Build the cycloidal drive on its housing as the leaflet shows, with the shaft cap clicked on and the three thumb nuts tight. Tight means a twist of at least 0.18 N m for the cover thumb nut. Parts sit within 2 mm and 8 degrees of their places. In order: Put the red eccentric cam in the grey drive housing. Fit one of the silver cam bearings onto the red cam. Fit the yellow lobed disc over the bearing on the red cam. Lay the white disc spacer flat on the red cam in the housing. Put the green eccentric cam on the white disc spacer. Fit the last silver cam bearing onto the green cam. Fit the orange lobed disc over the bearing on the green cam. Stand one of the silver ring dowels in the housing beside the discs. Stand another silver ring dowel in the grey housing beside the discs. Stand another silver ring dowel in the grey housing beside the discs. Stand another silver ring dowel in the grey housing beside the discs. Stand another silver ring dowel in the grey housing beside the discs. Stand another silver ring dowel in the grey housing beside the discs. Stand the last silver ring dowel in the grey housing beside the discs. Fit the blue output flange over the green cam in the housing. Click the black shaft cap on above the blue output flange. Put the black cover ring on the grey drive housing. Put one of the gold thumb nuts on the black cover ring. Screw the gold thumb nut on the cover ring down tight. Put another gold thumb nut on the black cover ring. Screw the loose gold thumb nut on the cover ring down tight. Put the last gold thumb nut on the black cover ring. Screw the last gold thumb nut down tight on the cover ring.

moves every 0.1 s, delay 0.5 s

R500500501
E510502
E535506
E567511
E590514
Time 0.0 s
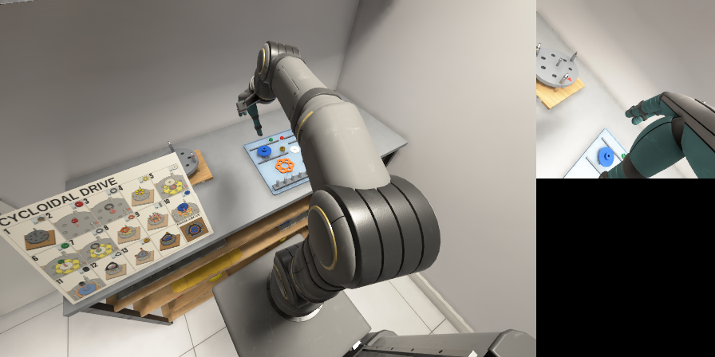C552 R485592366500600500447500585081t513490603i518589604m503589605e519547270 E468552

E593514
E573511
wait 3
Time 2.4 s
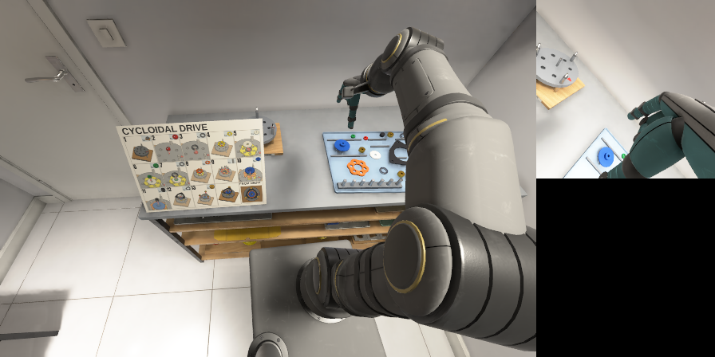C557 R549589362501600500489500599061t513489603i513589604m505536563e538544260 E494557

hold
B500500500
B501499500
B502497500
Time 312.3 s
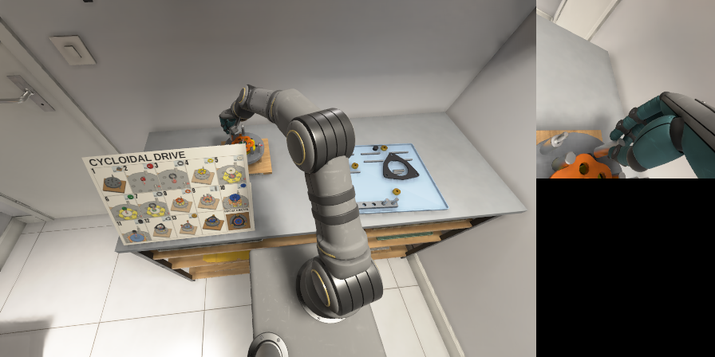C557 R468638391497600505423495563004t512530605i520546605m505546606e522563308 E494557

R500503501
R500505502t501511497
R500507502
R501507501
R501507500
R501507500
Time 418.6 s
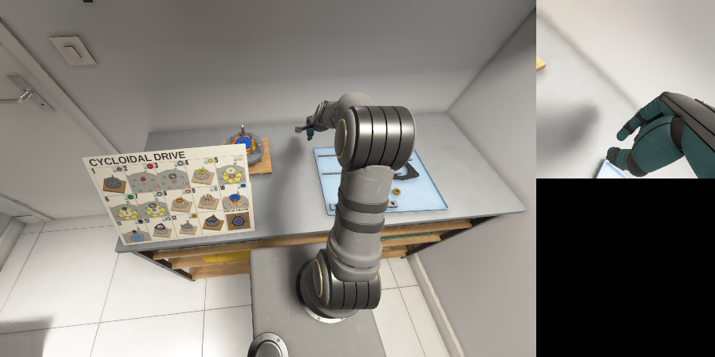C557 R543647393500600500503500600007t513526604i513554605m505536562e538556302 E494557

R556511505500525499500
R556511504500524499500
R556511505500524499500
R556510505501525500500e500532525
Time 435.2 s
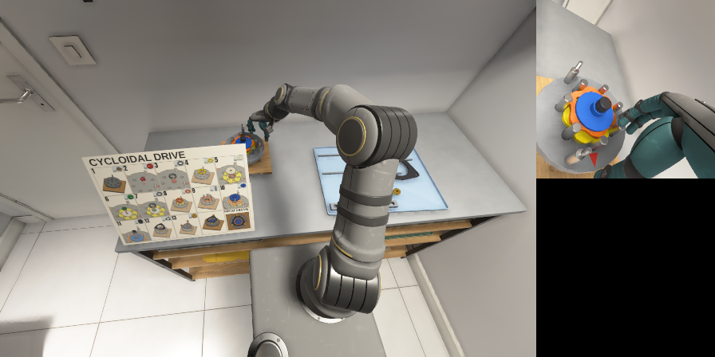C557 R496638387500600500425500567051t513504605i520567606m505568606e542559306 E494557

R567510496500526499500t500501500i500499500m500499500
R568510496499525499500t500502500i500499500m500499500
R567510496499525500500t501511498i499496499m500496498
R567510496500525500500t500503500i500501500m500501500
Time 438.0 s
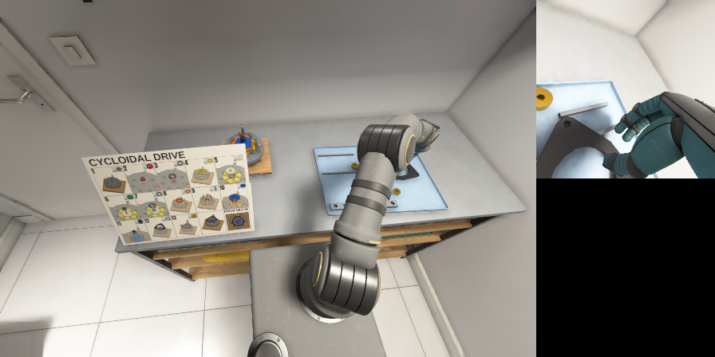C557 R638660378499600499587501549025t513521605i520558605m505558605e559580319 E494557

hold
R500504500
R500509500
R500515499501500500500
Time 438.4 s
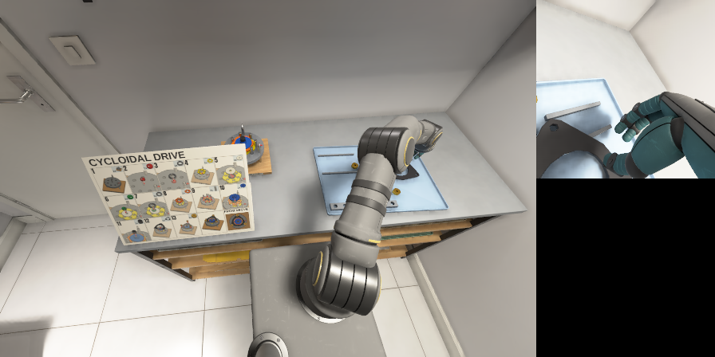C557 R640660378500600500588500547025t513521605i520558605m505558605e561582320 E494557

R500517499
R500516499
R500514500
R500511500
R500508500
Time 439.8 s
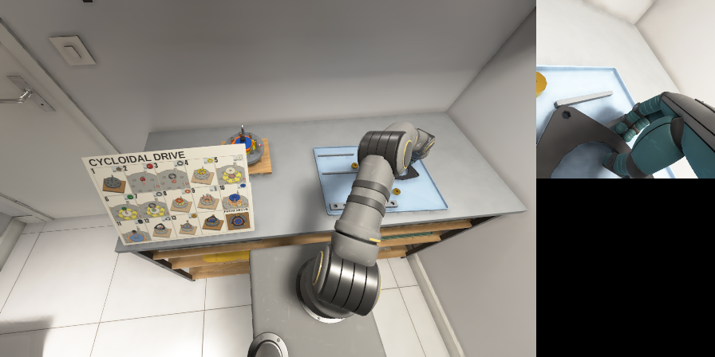C557 R640669378500600501589500546025t513521605i520558605m505558605e562586321 E494557

Rt501510497i499496499m500495498
Rt502521492i499493497m500491495
Rt503529487i498489495m499488493
Rt503527488
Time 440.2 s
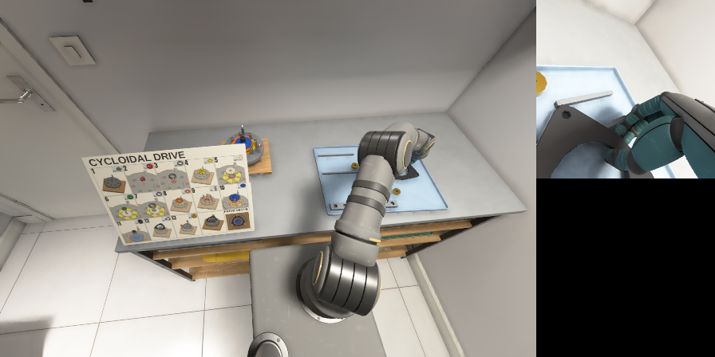C557 R640669378500600501589500546015t513526605i520554605m505553606e562586321 E494557

Ri498488496m499487494
R500498500i498487495
R500497500
R500494500
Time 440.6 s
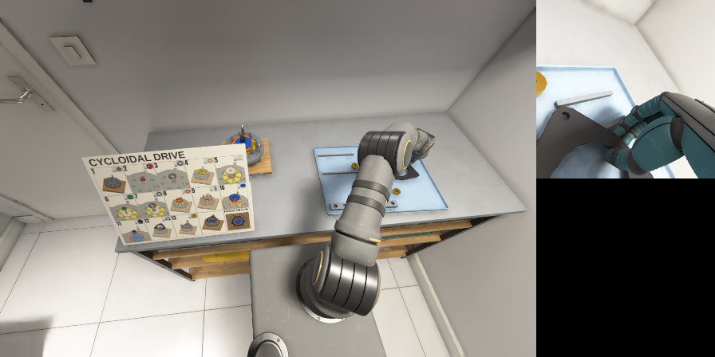C557 R640669378500600501589500546013t513527604i520552605m505551606e562586321 E494557

R500491500
R500488500
R500486500
R500484500
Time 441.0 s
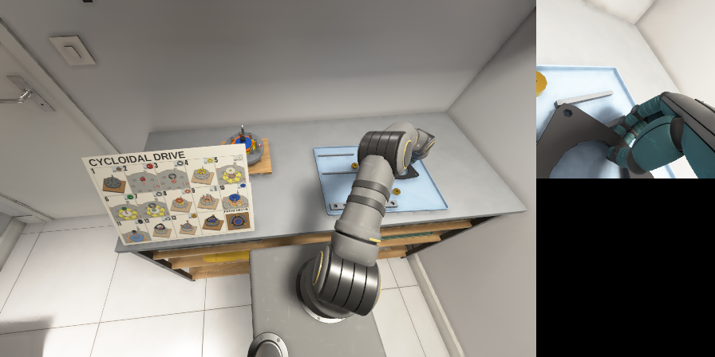C557 R640669378500600501589500546011t513528604i520552605m505551605e562586321 E494557

R500484500
hold
hold
hold
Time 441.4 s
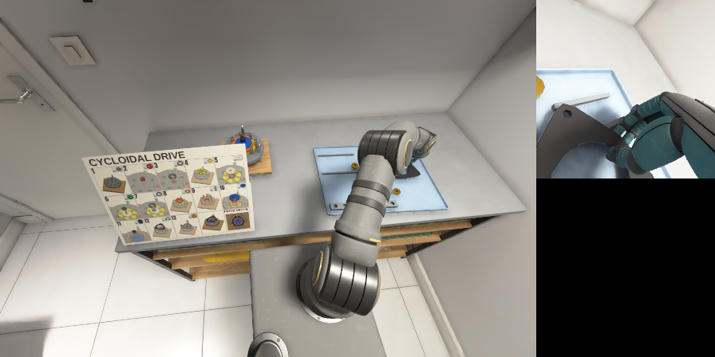C557 R640667377500600501589500546011t513528604i520552605m505551605e562585320 E494557

hold
R496494501500499500500
R490490501500497500500
R476488503500491500500
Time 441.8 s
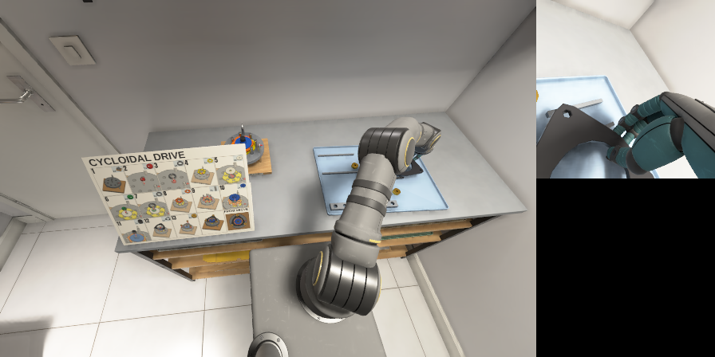C557 R640662377500600501589500546011t513528604i520552605m505551605e561583320 E494557

R463489504500485500500
R451490506499480500500
R443490507499477500500
R438489508499475500500
R436489508500474500500
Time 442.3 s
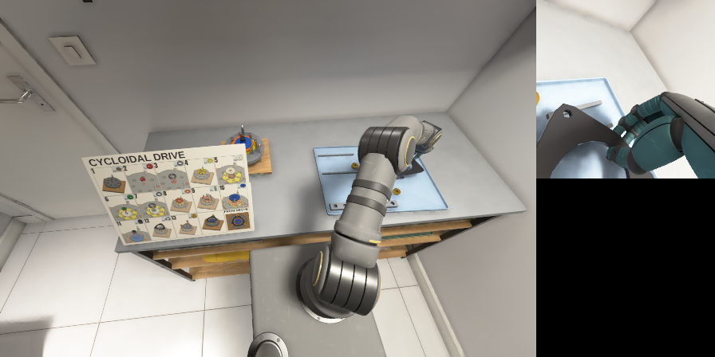C557 R639660378500600501588500547011t513528604i520552605m505551605e560581319 E494557

R436489508500474501500
R436489507500474501500
R437489508499474501500
R436489508499474501500
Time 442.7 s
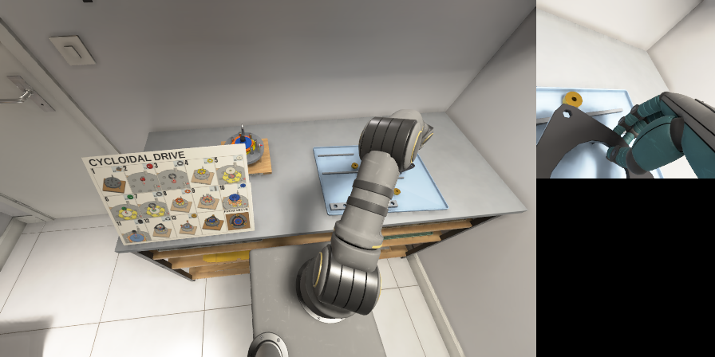C557 R626657379500600500578500563011t513528604i520552605m505551605e556572315 E494557

R437489508500474500500
R437489508500474501500
R437489508500474501500
R437489508500474501500e495493491
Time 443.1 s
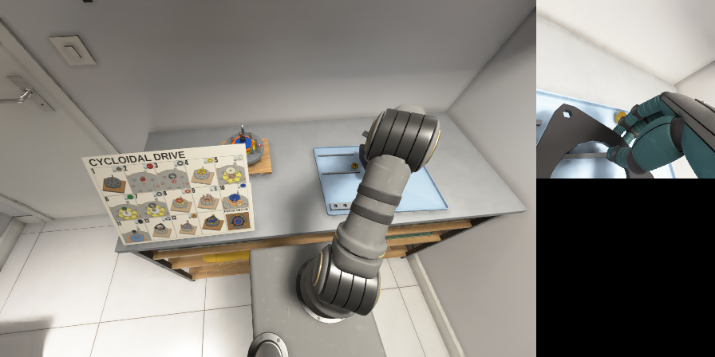C557 R605654382501600500557499582011t513528604i520552605m505551605e554562307 E494557

R437489508500474500500t502525489e494494493
R436489508500474500500
R437489508500474500500
R437489508499474501500
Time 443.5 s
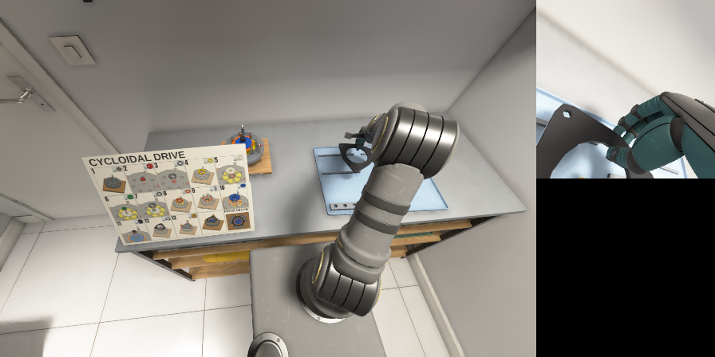C557 R585650385501600500530499595011t513528604i520552605m505551605e553557301 E494557

R437488508499474501500
R437489508499474501500
R436489507500473501500
R437489508500474501500
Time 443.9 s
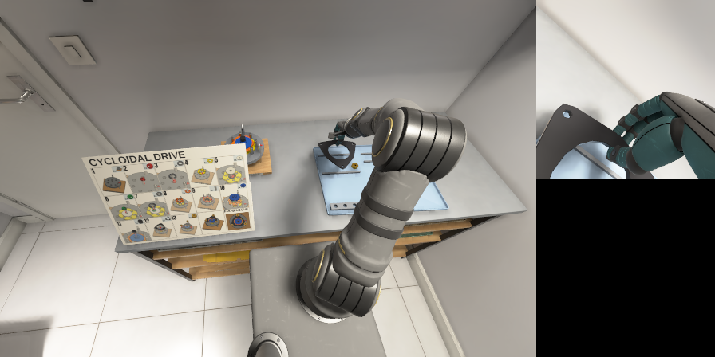C557 R564647387501600501502499600011t513528604i520552605m505551605e551555298 E494557

R437489508500474501500
R437489508500474500500
R437490507500474500500
R436489507500474500500
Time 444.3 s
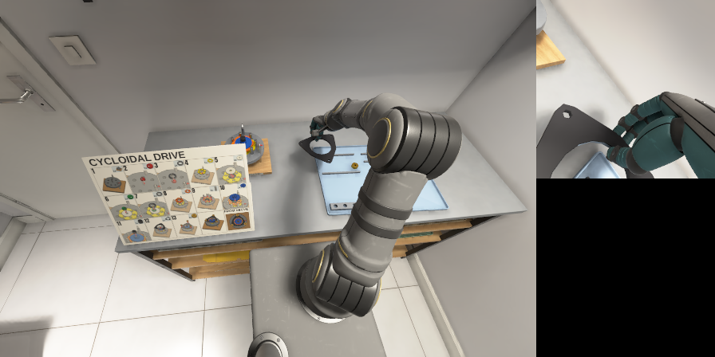C557 R544643390500600500473500596011t513528604i520552605m505551605e550555299 E494557

R436489507500474501500
R434489507500475501500
R431490505500476501500
R429491503500479500500
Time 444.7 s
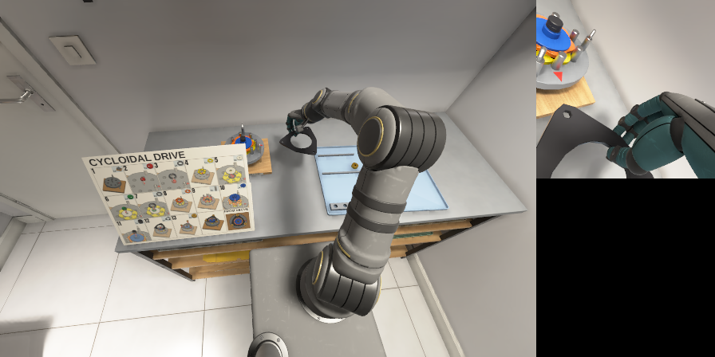C557 R523640392500600500446500584011t513528604i520552605m505551605e548557303 E494557

R431494499501485500500
R436497496501491500500
R446500494
R457504494
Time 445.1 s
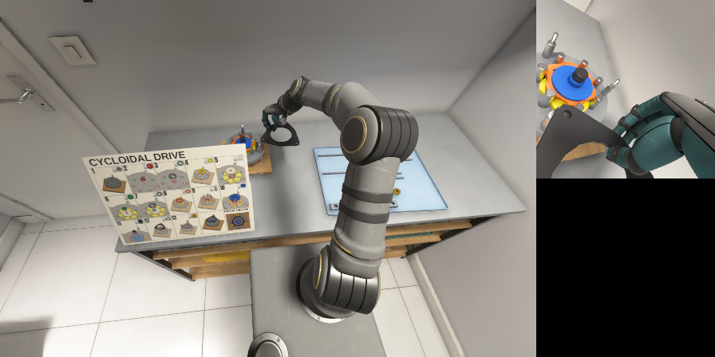C557 R502636395500600500424500565011t513528604i520552605m505551605e544562309 E494557

R473508495
R487511497
R496509499
R500505500
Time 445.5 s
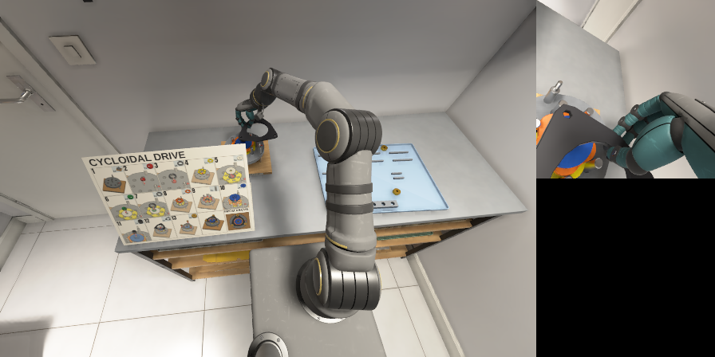C557 R480634395500600500413500549011t513528604i520552605m505551605e535568315 E494557

hold
hold
hold
hold
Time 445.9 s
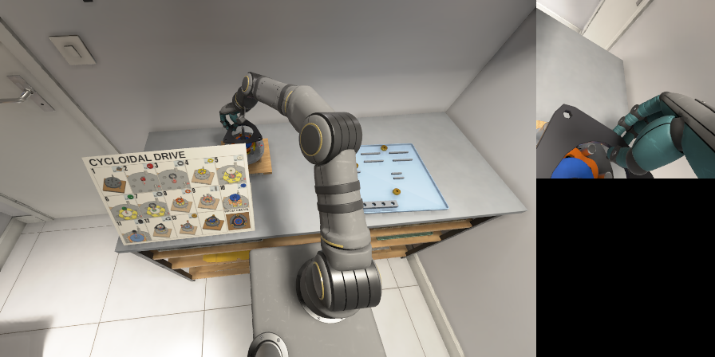C557 R469636394500600500412500548011t513528604i520552605m505551605e529571316 E494557

hold
hold
R502499500
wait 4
R500500499
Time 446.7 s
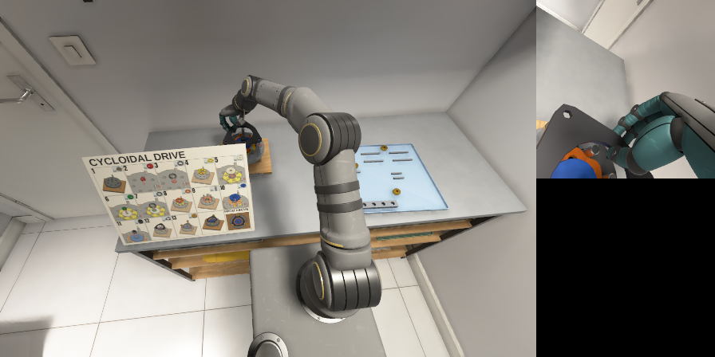C557 R468638394500600500412500548011t513528604i520552605m505551605e529571317 E494557

R500501498
R500503497
R501505497
R501506498
R501506499
R501505500
R501504500
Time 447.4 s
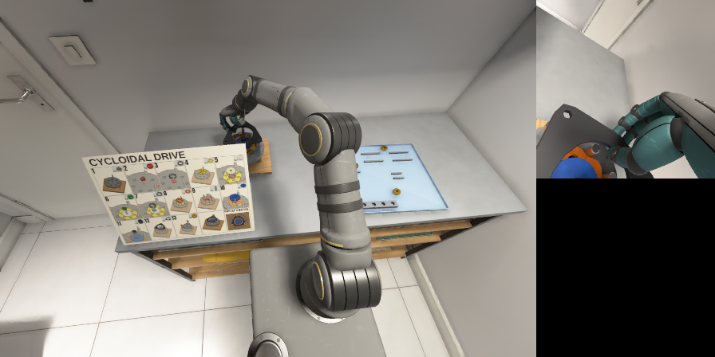C557 R469638393500600500412500548011t513528604i520552605m505551605e529571317 E494557

hold
hold
hold
R500500500
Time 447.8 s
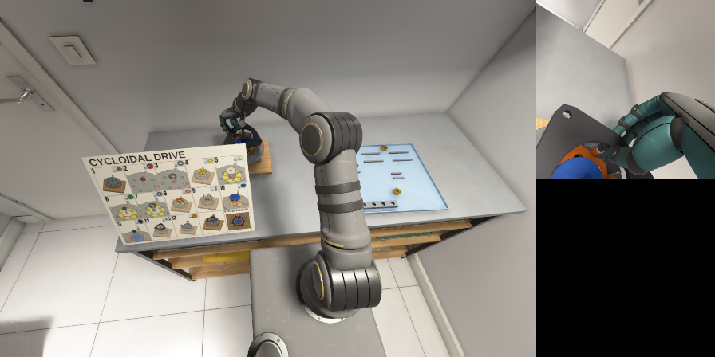C557 R469640393500600500412500548011t513528604i520552605m505551605e530571317 E494557

R500501500501500499500
R500503500
R501505500
R501506500
R501507500
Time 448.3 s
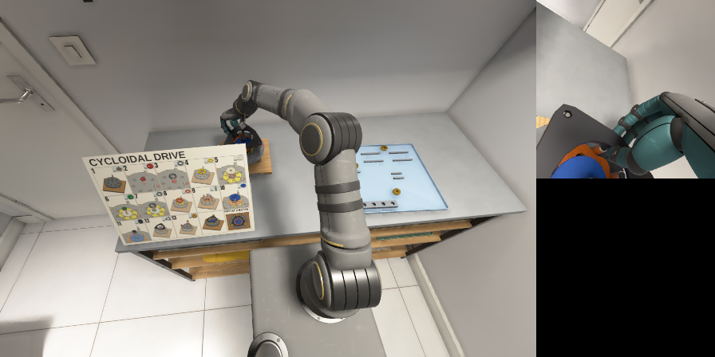C557 R469641393500600500412500548011t513528604i520552605m505551605e530571317 E494557

R501507500
R501506500
R501504500
hold
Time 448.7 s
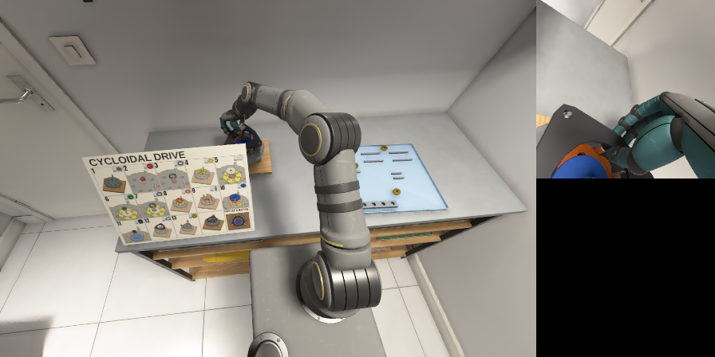C557 R469642393501600501412500548011t513528604i520552605m505551605e529571317 E494557

hold
hold
hold
Rt500513496i499493498m500493497
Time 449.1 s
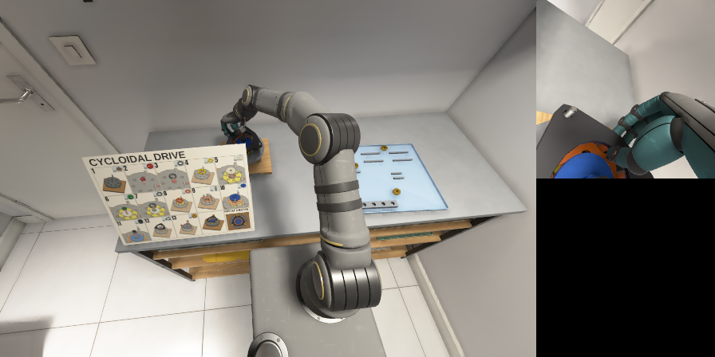C557 R469644393501600501412500548011t513528604i520552605m505551605e529572318 E494557

Rt501500500i500499500m500499500
Rt500499500i500501500m500501500
Rt500499500i500502500m500502500
Rt500499500i500502500m500502500
Rt500498500i500503500m500503500
R500500500t500496500i500504500m500504500
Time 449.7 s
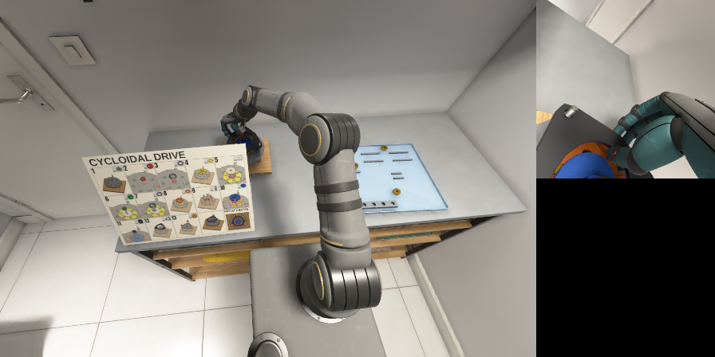C557 R469645393501600501412500548011t513528604i520552605m505551605e529572318 E494557

Ri500502500
hold
hold
R501496500
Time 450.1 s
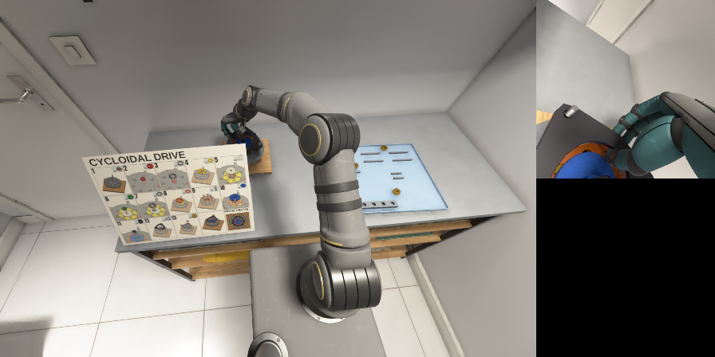C557 R469645393501600501412500548016t513525605i521554605m505554606e529572318 E494557

R501489500
R504481500
R511476501i499501500
R516478502499500500500
R518484502499500501500
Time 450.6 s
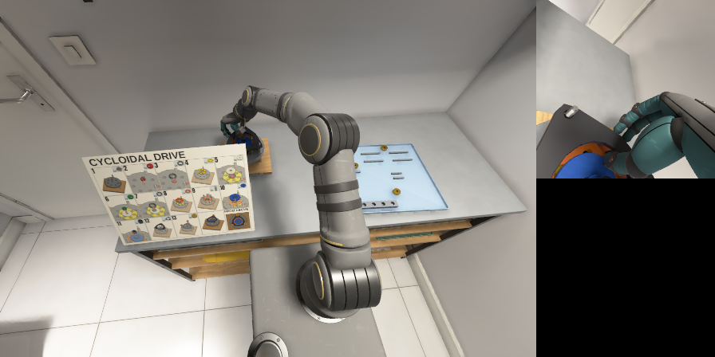C557 R469645393501600501412500548023t513521605i521556605m505557606e529572318 E494557

R514491502
hold
hold
hold
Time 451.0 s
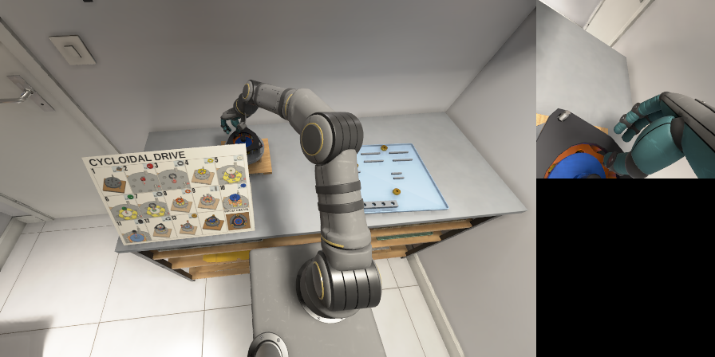C557 R470639393501600501412500548023t513521605i520557605m505557606e530570316 E494557

hold
Rt500499500i501501500m500499499
Rt500493501i500509502m499493495
Rt500481502i497521502m499484481
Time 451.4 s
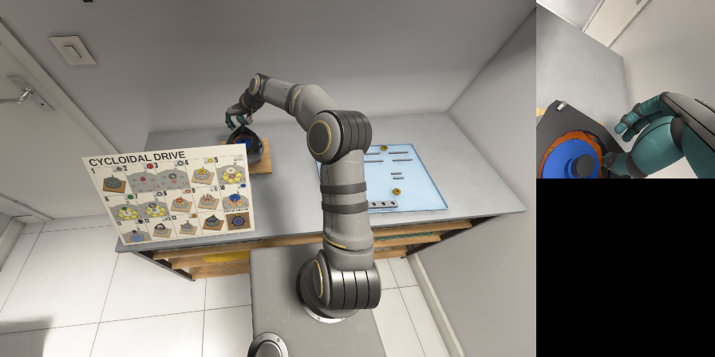C557 R474636393500600501412500548024t513521605i520557605m505557606e533569316 E494557

Rt500473500i496525500m500480467
Rt500475497i496522496m500487465
Ri495512496
hold
Rm500500496
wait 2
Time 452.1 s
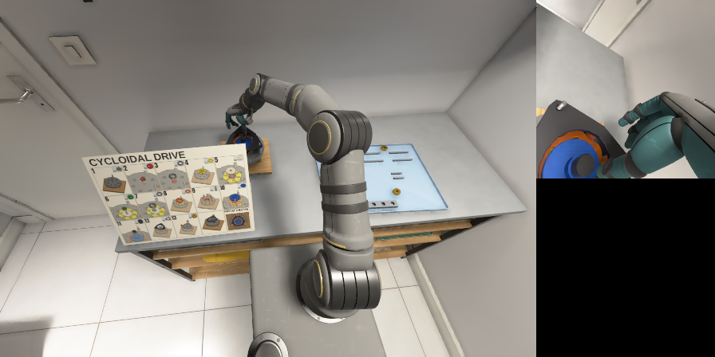C557 R474636393500600501412500548042t513505607i518577608m504541587e533569316 E494557

hold
hold
hold
R506497501t500508501i500498500
R514495502t500513501i500492500
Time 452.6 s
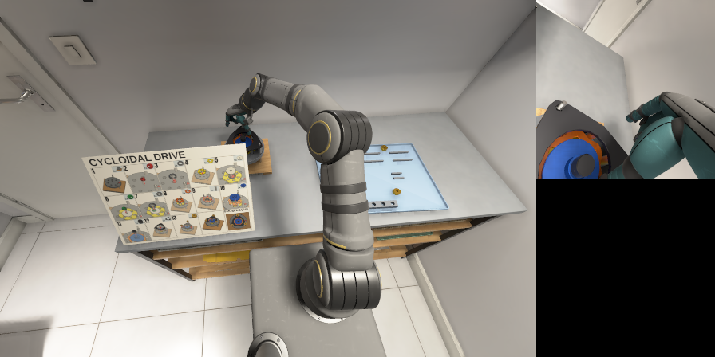C557 R474636393500600501412500548059t513489603i513585605m505536563e533569316 E494557

R528495504t500516501i500489500
R542497506t500514500i500492499
R555501505t500513500i500492499
R563505503t500508500i500489500
R568509498499501500500t500505500i500490500
R569512493t500503500i500495500
R568513489i500497500
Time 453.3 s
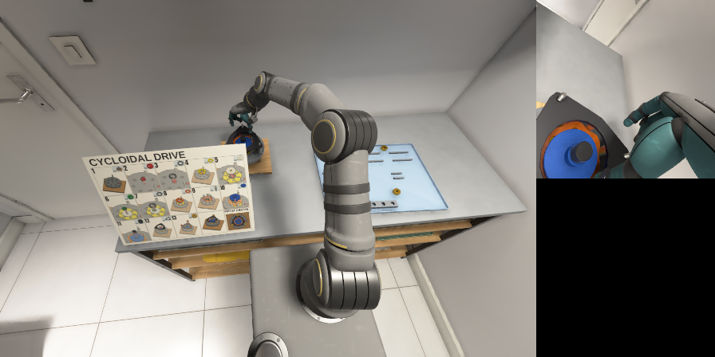C557 R479635394500600501412500548040t513503604i513575606m505536563e534568315 E494557

R567515487500501500500t500503500
R566516486i500495500
R567517485499502500500t501511498i501487497m501500498
R566517485t500502500i500497500m501500500
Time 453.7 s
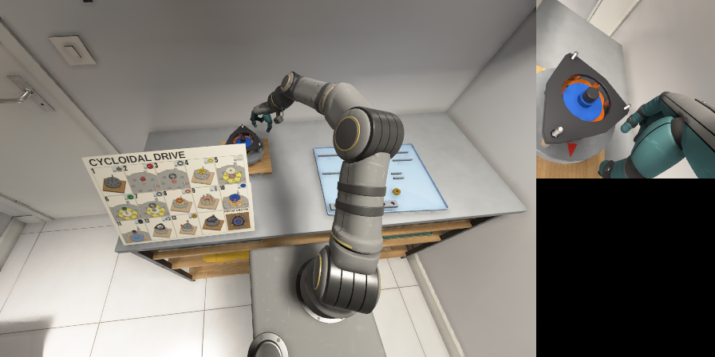C557 R499637395500600501413500548025t513513604i513564605m505536562e544566313 E494557

R566517485t500499500i500504500
R566517486500501499500i499507501m500500501
R567518485500501499500
R567518485
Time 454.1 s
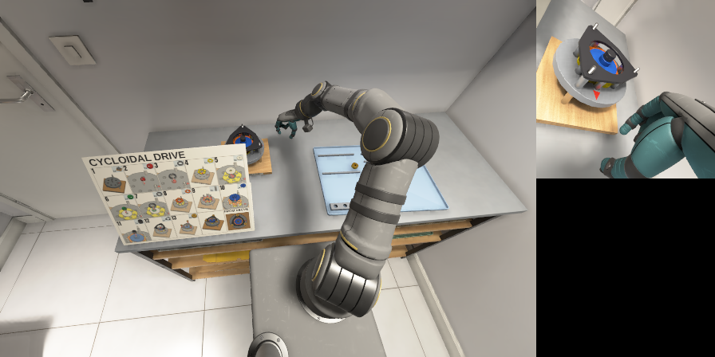C557 R520642391500600501413499549020t513516604i513561605m505536562e554565309 E494557

R567517485499501500500
R566517486
R565517485499502500500
R562517486
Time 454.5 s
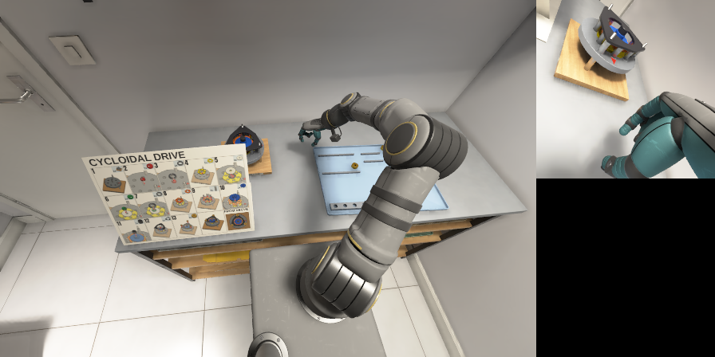C557 R542648386500600500414500551019t513517604i513561605m506536562e563565305 E494557

R558515487
R550513489
R541510491
R529507494500501500500
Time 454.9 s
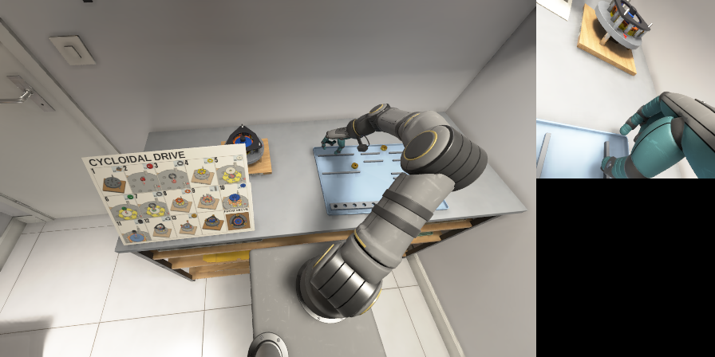C557 R563653381500600500414500552020t513517604i513561605m505536562e572569303 E494557

R520505496
R512503498
hold
hold
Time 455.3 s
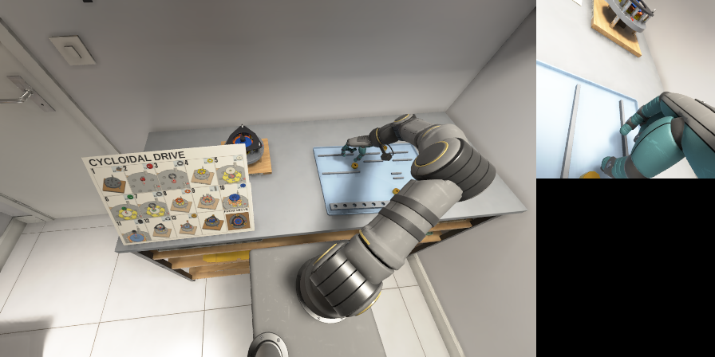C557 R581658377500600499415500553020t513517604i513561605m505536562e579574301 E494557

hold
hold
hold
hold
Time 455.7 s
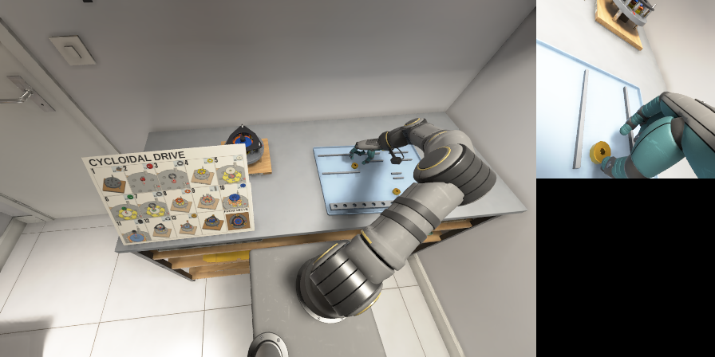C557 R588660375500600499415500553020t513517604i513561605m505536562e582578301 E494557

R499500500
R498500501
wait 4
R500504500500501500500
R500509500500503500500
R500515500501504500500
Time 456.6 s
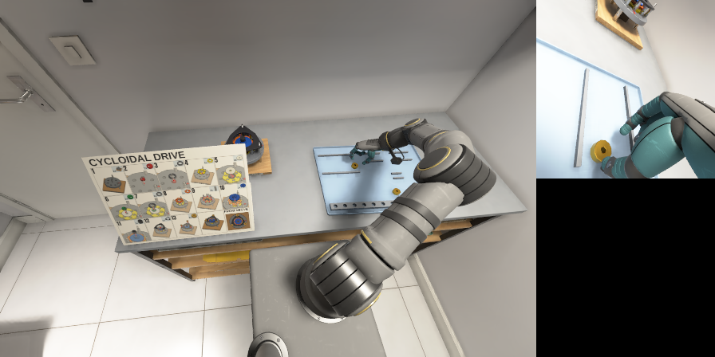C557 R588660375500600500415500553020t513517604i513561605m505536562e582578301 E494557

R500518500501504500500
R500518500
R500516501
R500511501
R500508501
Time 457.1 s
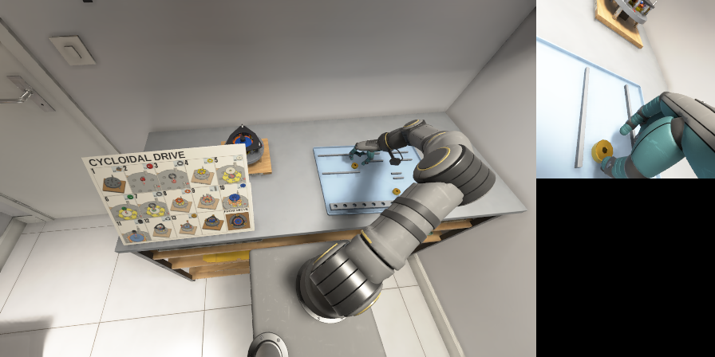C557 R588662375500600499416500555020t513517604i513561605m505536562e582578301 E494557

hold
hold
hold
hold
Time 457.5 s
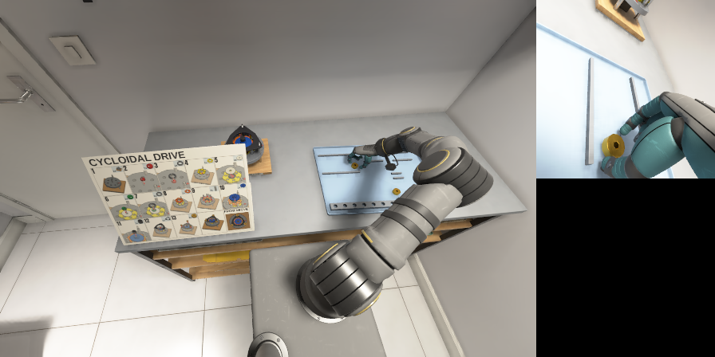C557 R588667375500600500418500557020t513517604i513561605m505536562e583580301 E494557

Rt500504500i500496500
hold
Rt500504500i500496500
Rt500503500i500496500
Rt500503500i500496500
Rt500503500i500495500
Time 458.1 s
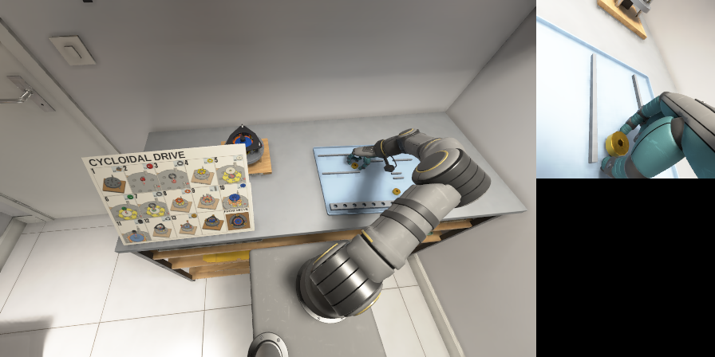C557 R588669375500600500418500557020t513517604i513561605m505536562e584582302 E494557

Rt500502500i501497500
Rt500508498i501492497m500500498
R500499500t501514496i502486495m500500497
R500498500t501515496i502485495
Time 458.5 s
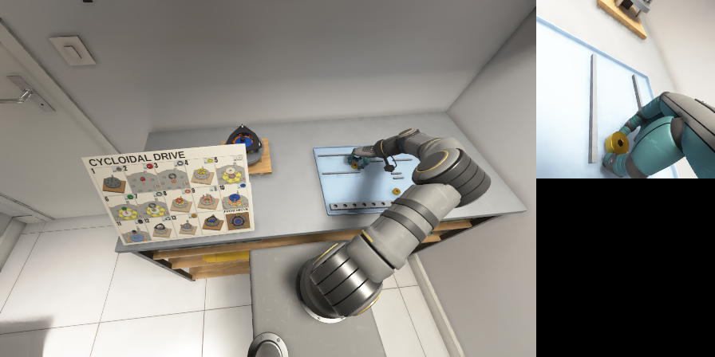C557 R588669375500600500418500557013t513521604i513557605m506536562e584582302 E494557

R498494500t501516496m500500497
R496488500500499500500m500500497
R487483501500496500500
R472480503500491500500i502485495m500500497
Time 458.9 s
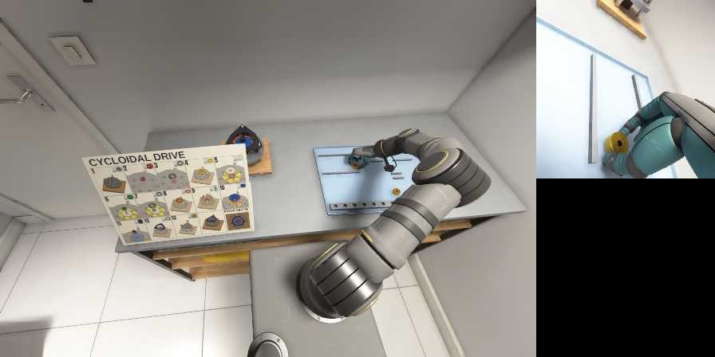C557 R588669375500600500418500557012t513522604i513555605m506536561e584582302 E494557

R456479505500485500500
R443478506499481500500e477484510
R436477507499478500500m500500498
R433476507499478500500
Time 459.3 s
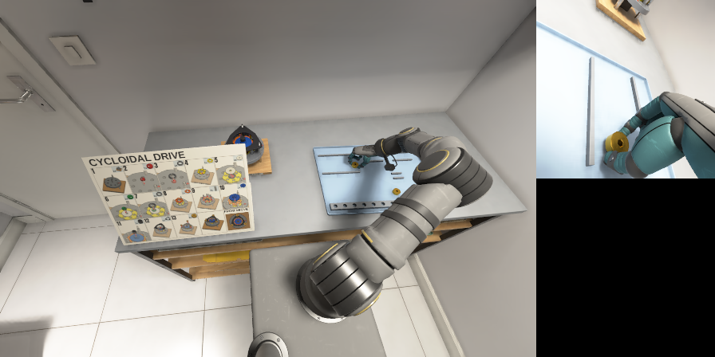C557 R587667375500600500418500557010t513523604i513555605m506536558e583581302 E494557

R432476507500477500500
R432476507500478500500m500501499
R432475507500477500500
R432476507500477500500
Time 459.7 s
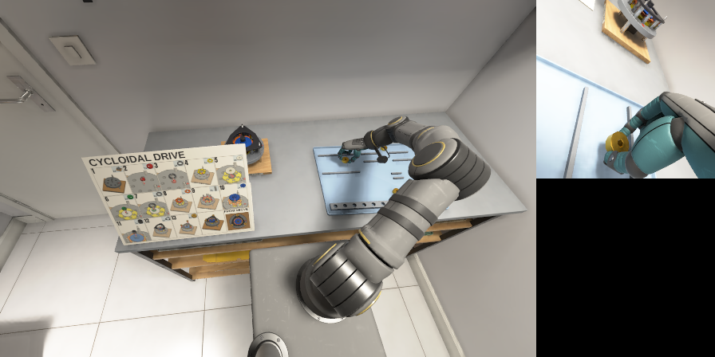C557 R574660377500600500410500543010t513523604i513555605m506536555e579576303 E494557

R432476507500477501500
R432476507500478501500
R432476507499478501500
R432476507500478500500
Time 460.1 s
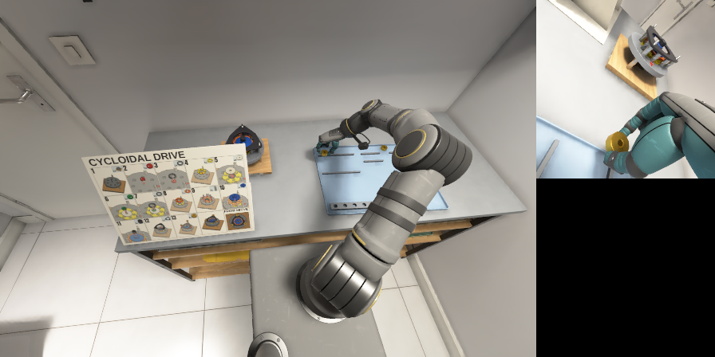C557 R552652379501600500402501519011t513523604i513555605m506537553e571572307 E494557

R432476507500478500500
R432477506500478500500
R431479503500480500500
R431482500500483500500
